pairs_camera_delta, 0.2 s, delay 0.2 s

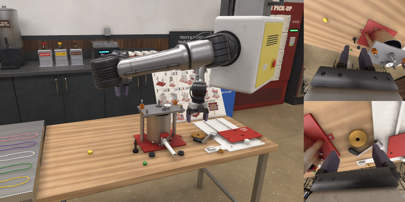R 254 102 1311, -1 95 32, 97 -6 22, 89. L -150 -40 1160, 0 95 32, 87 -16 48, 29. Base. Camera 631, 1 -95 -33

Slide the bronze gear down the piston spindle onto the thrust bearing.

R: position x=+10 y=+49 z=+22 rotation rx=+0.1 ry=-0.9 rz=+0.0 | L: position x=+0 y=+0 z=+0 grip=-1 | base forward=+0 left=+0 turn_left=+0.0
